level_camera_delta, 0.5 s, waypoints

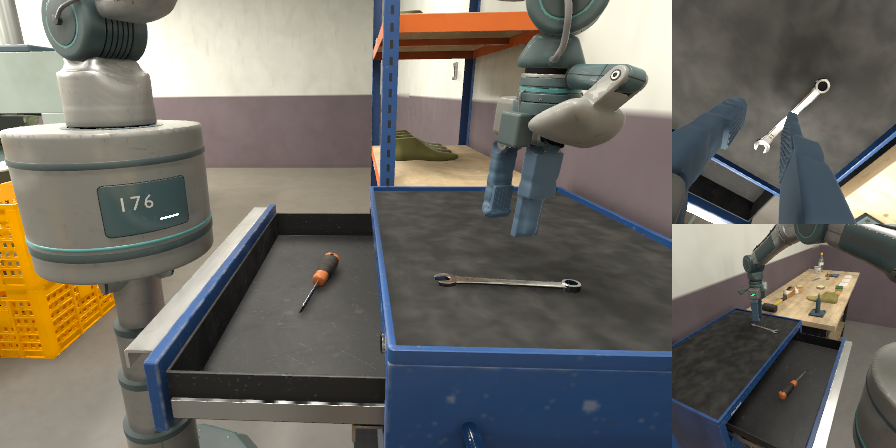R 228 158 479, -3 100 6, 26 7 -96, 42. Camera 1194, 0 31 95, 100 1 0

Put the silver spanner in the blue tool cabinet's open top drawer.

R547517450473530494500
